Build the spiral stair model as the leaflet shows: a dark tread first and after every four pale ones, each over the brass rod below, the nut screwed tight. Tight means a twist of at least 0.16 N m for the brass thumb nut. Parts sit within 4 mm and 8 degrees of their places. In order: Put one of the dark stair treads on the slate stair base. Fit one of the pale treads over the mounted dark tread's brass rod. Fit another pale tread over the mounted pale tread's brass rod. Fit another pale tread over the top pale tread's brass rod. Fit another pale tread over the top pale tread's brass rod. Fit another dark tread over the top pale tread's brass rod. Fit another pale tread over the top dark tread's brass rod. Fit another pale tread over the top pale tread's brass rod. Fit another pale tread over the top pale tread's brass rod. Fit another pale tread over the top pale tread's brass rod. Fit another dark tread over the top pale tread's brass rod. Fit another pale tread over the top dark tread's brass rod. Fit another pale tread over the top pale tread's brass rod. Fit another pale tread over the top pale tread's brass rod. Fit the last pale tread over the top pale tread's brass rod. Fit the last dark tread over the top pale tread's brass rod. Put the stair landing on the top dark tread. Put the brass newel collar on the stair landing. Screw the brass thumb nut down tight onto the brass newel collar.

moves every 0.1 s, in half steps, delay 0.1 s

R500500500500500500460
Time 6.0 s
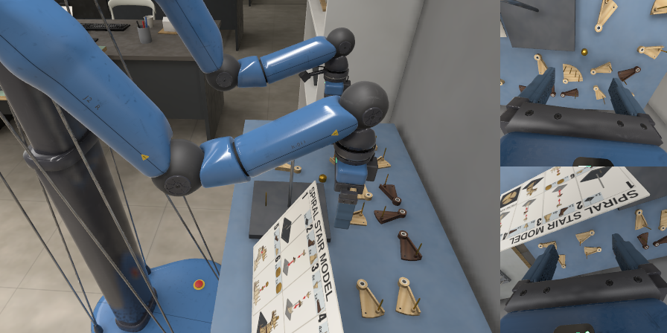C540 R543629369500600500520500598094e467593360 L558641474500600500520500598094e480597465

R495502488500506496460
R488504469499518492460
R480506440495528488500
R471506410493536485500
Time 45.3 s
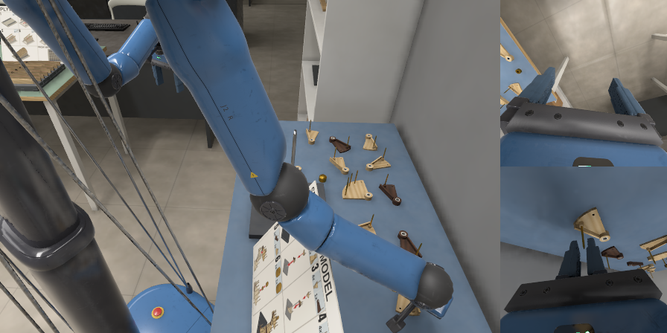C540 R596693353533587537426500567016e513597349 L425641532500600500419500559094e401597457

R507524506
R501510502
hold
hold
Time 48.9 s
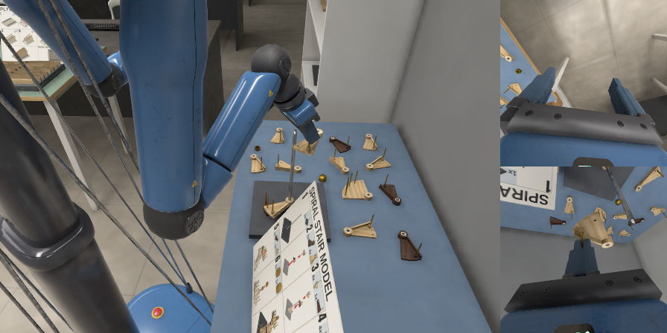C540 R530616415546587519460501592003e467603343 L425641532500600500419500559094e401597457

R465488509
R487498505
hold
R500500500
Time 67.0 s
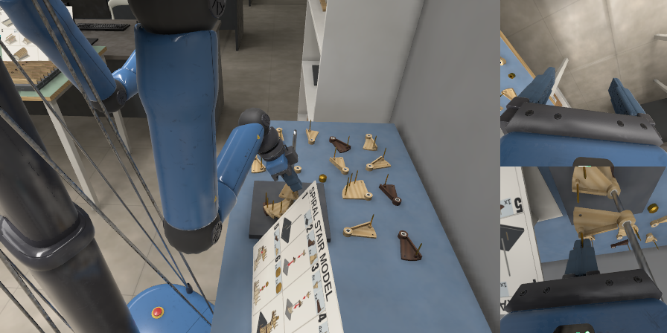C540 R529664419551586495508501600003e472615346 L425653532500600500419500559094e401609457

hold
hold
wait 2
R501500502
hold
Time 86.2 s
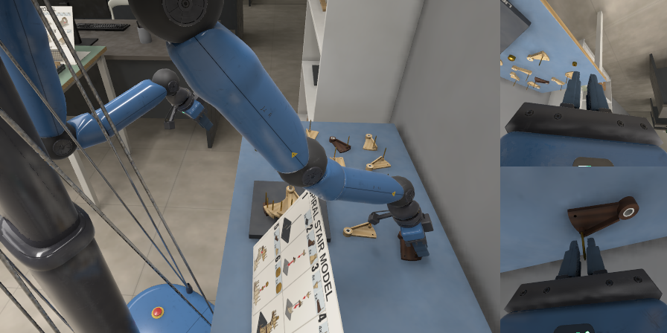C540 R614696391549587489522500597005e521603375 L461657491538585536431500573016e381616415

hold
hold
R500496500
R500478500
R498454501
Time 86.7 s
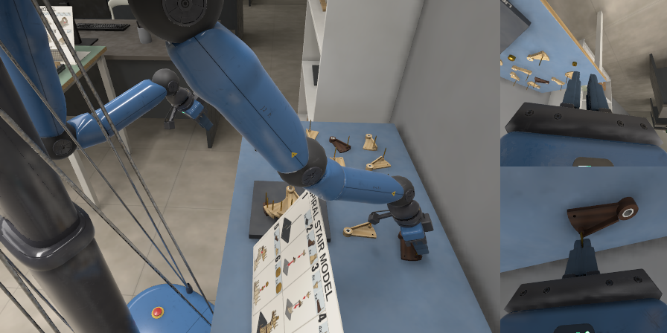C540 R614695391549587489522500597003e520604374 L461657491538585536431500573016e381616415

R486434503500494500500
R473420508500490500500
R457416512500486500500
R441416518498482501500
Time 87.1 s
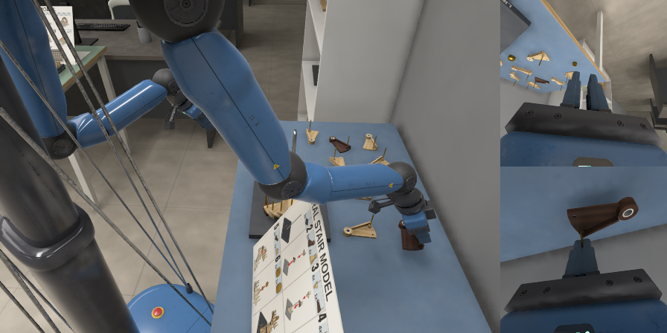C540 R610680392549587492517499599003e506611370 L461657491538585536431500573016e381616415

R425420522498480501500
R417424525500480500500
R415428525500480500500
R416430527500480500500
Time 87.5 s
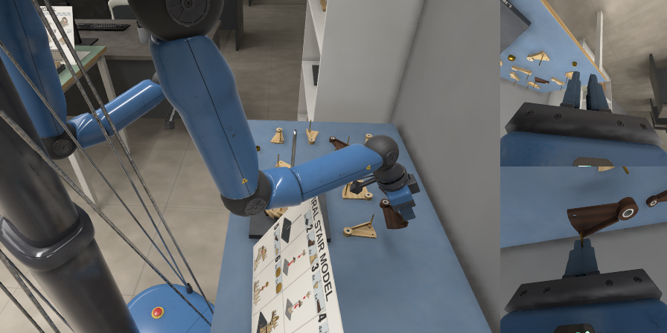C540 R593662397550587499502500600003e489615365 L461657491538585536431500573016e381616415

R414432528500480500500
R414432528500480500500
R414428528501480502500
R417428529501480502500
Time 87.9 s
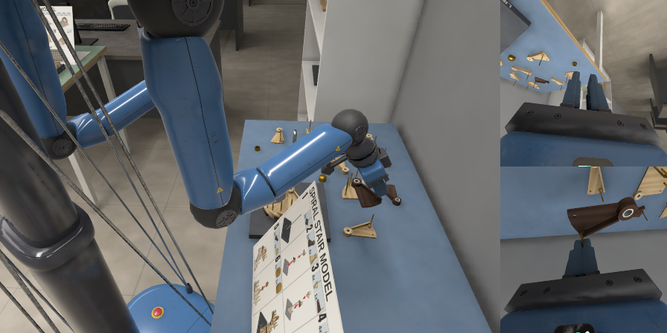C540 R574646403550586507487500599003e477616359 L461657491538585536431500573016e381616415

R418426531500480500500
R419424530498480501500
R422424531499482503500
R425420533501484502500
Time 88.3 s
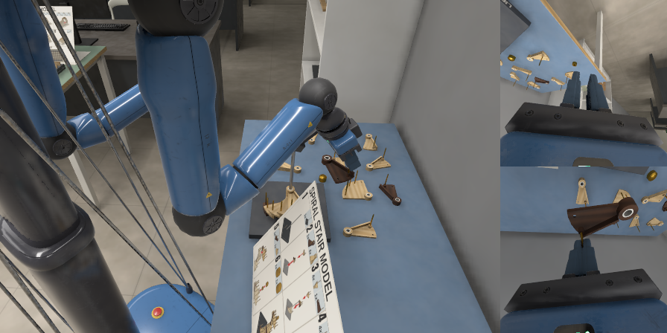C540 R556629410548586514472500596003e473616356 L461657491538585536431500573016e381616415

R437428530500488500500
R453448524
R474468516
R490486508501500502500
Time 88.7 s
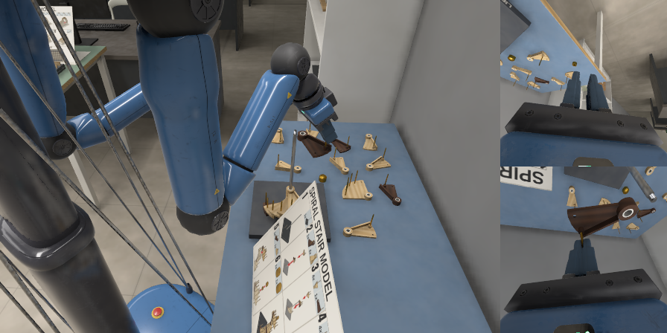C540 R543616415547586517465500594003e476616359 L461657491538585536431500573016e381616415

hold
hold
hold
R500500517500498500500
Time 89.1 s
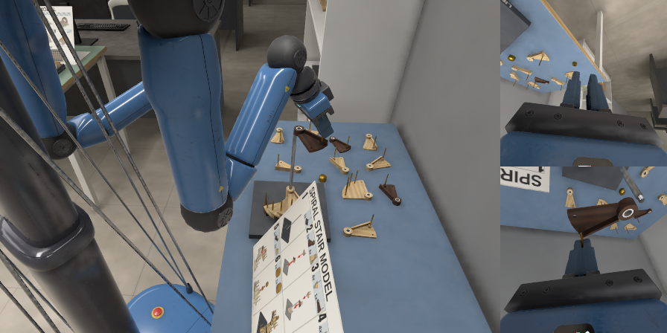C540 R543615416547587517465500594003e477616359 L461657491538585536431500573016e381616415

R498500535
R497504537
R497508533502498499500
R500508522
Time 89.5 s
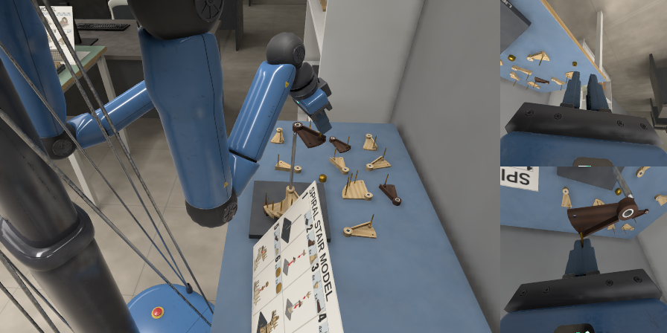C540 R542616422547587518464500593003e479616363 L461657491538585536431500573016e381616415

R500508511500498500500
R499508503
R500512500
R500514500
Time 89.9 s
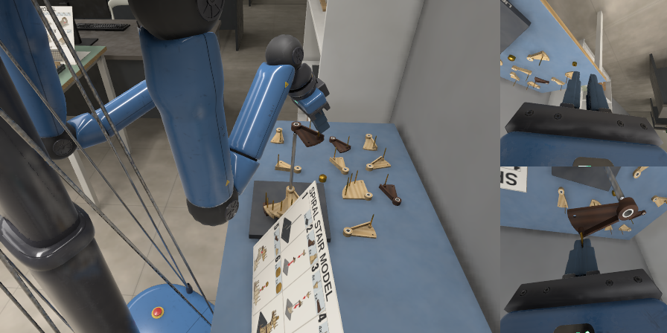C540 R542618425546587518463500593003e479616362 L461657491538585536431500573016e381616415

R500514500
hold
hold
hold
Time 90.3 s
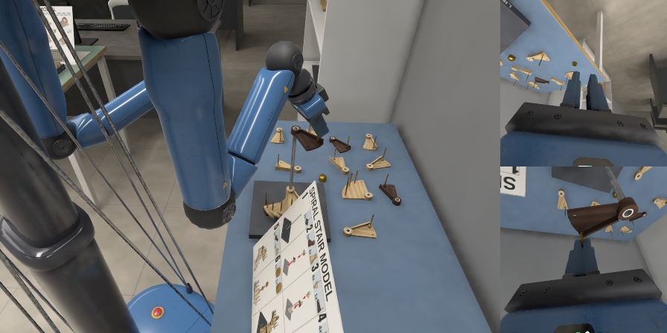C540 R542620425546587518463500593003e478616361 L461657491538585536431500573016e381616415

R500516500
R500538500
R499570498
R499596498
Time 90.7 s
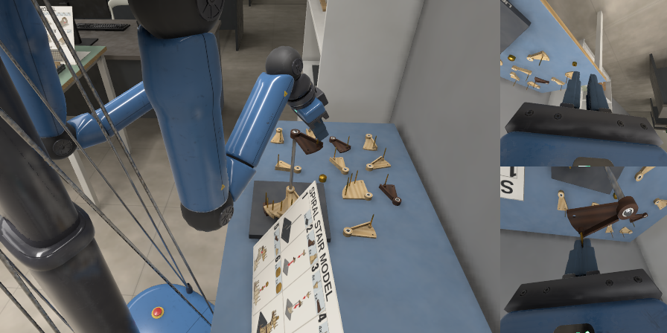C540 R542626425547587518463500593003e475616357 L461657491538585536431500573016e381616415

R499610498
R497610499
R497588499
R499560498
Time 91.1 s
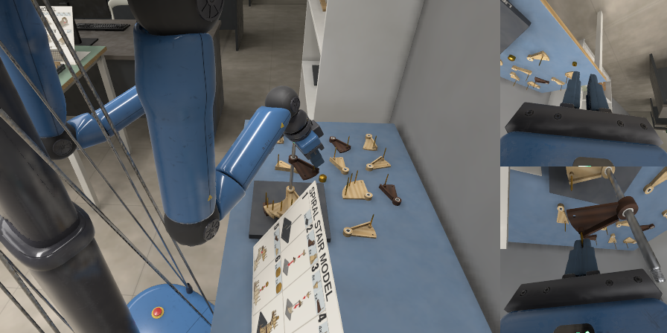C540 R542650425546587518463500593003e470616350 L461657491538585536431500573016e381616415

R499532498
hold
R500500500
hold
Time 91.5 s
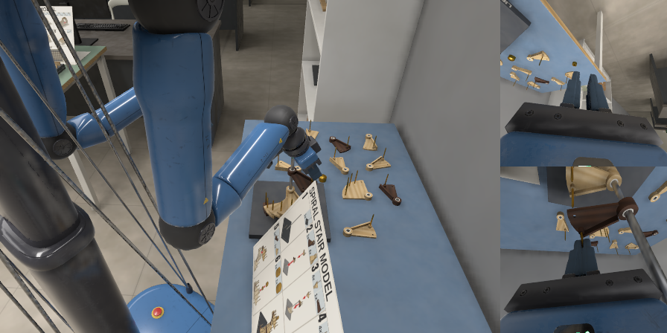C540 R542656425547587519463500593003e469616349 L461657491538585536431500573016e381616415

R500500500
R499506498499502498500
R497512499
R497516499500502500500
R499520498
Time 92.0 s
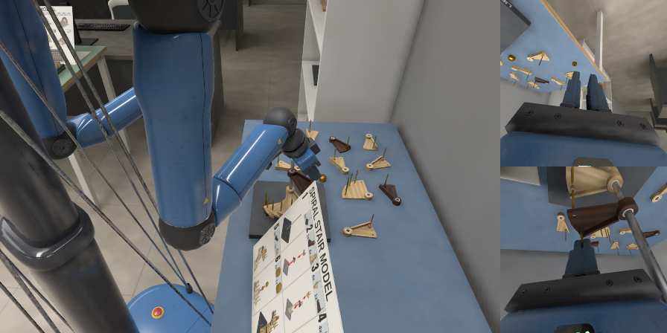C540 R542658424547586518464500593003e469616348 L461657491538585536431500573016e381616415

R499530498
R499540498500502500500
R499544498
R499540498500502500500
